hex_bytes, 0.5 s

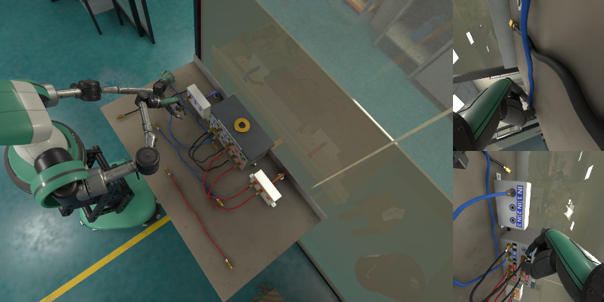R -120 1182 649, 64 59 -49, 61 0 79, 7, tips 15 31 124, 15 62 126, 6 44 74, -10 40 66, -22 39 59. L -261 1342 993, -43 58 69, -85 0 -53, 0, tips 15 -37 124, 16 -59 125, 6 -44 71, -10 -40 63, -21 -39 56. Base. Camera 1354, 8 93 36, 100 -9 0

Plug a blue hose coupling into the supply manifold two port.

800800800800800800EE08008008008008008008008008008008008008008008007728557C7800800800FFF7F77F48018048107FB8027FC7C28027F67CF7F67FC7DF800800800
